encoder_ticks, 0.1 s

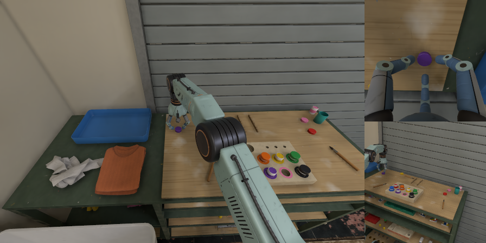R joints -18 56 33 -3 81 -43, 637 204 54, 0 0 -100, 48 88 0, 49, tips 0 -33 147, 28 16 147, -28 16 147. Torso joints 167. Base. Camera 63 206 622, 73 -3 -69, -5 -100 0
1848,2687,2422,2009,2965,1556,49,0,-33,147,28,16,147,-28,16,147,167,0,0,2048

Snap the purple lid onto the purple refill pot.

1850,2685,2432,2011,2956,1554,49,0,-32,147,28,17,147,-28,16,146,167,0,0,2048
